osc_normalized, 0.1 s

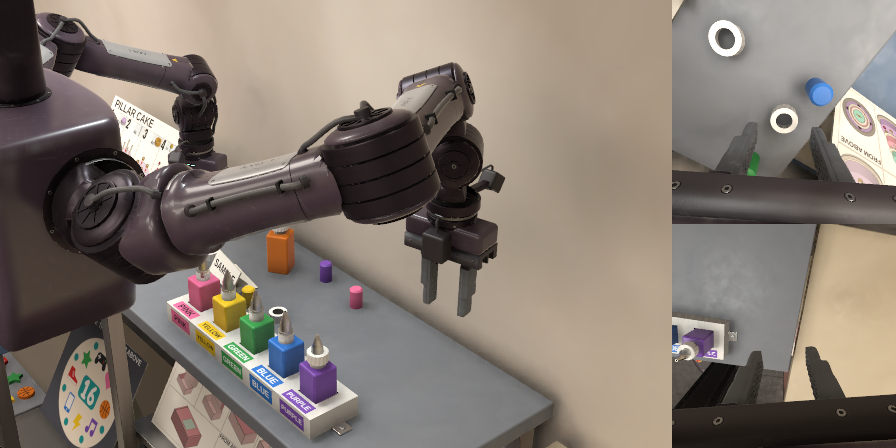R 466 -322 247, 0 0 -100, 23 -97 0, 42. L 555 452 55, 0 0 -100, -47 88 0, 52. Base. Camera -328 -1072 920, 56 69 -46, 78 -63 0

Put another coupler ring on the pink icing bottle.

[0.000, 0.000, 0.000, 0.000, 0.000, 0.000, 0.23, -0.002, 0.000, -0.029, 0.000, 0.000, 0.000, 0.06, 0.000, 0.000, 0.000]
